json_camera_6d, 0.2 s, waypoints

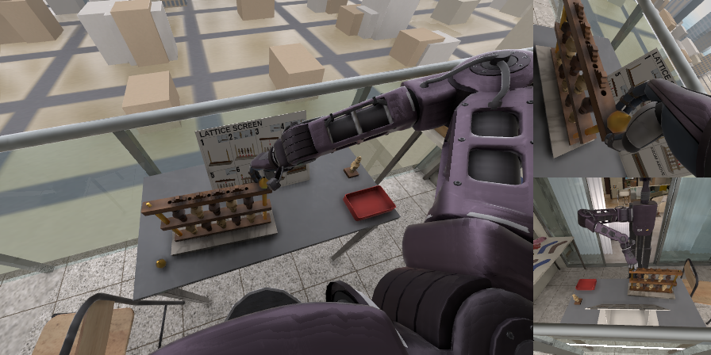R -6 13 535, 7 63 78, -77 -46 44, 37, tips 12 15 104, 20 64 105, 5 63 105, -8 34 56, -18 33 50. Base. Head -15 54. Camera 723, 0 -58 -81
{"arm": {"position": [-0.006, 0.013, 0.535], "rotation": [-0.636, 0.628, -0.449, -0.768, -0.462, 0.443], "gripper": 0.037, "thumb": [0.012, 0.015, 0.104], "index": [0.020, 0.064, 0.105], "middle": [0.005, 0.063, 0.105], "ring": [-0.008, 0.034, 0.056], "little": [-0.018, 0.033, 0.050]}, "base": [0.000, 0.000, 0.000], "head": [-0.255, 0.949]}

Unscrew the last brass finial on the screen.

{"arm": {"position": [-0.009, 0.012, 0.535], "rotation": [-0.927, 0.308, -0.214, -0.373, -0.703, 0.606], "gripper": 0.036, "thumb": [0.012, 0.015, 0.104], "index": [0.020, 0.064, 0.105], "middle": [0.005, 0.063, 0.105], "ring": [-0.008, 0.034, 0.056], "little": [-0.017, 0.033, 0.050]}, "base": [0.000, 0.000, 0.000], "head": [-0.254, 0.949]}
